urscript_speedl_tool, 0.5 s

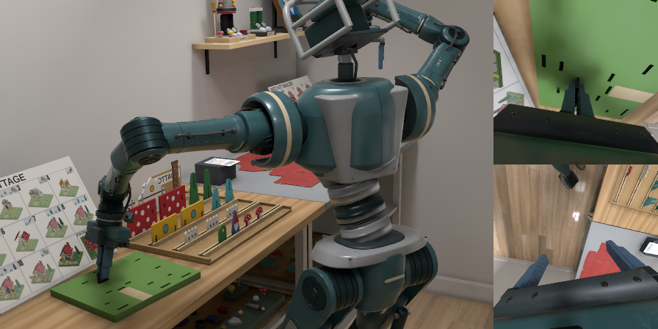R 345 252 2075, 0 100 1, -100 0 8, 110. L -376 669 1512, -16 96 -21, 79 0 -62, 5. Base. Camera 1510, -1 26 97, 100 3 0

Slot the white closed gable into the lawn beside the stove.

speedl(in_tool([0.000, 0.000, 0.000, 0.00, 0.00, 0.00]), a=5) # right
rq_move(0) # right
speedl(in_tool([0.001, 0.001, -0.025, -0.01, 0.01, 0.00]), a=5) # left
rq_move(207) # left
set_base([0.000, 0.000, 0.000])
